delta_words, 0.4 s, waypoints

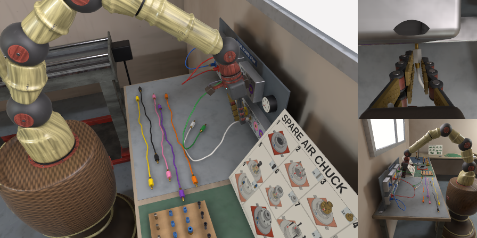R 170 647 712, 23 97 -1, 21 -6 -98, 12. Base. Camera 1506, -6 66 75, 100 9 0

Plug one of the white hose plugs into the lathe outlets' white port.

R right 17 up 7 away 3 tipaway 2 tipright 2 close 12 B500500500
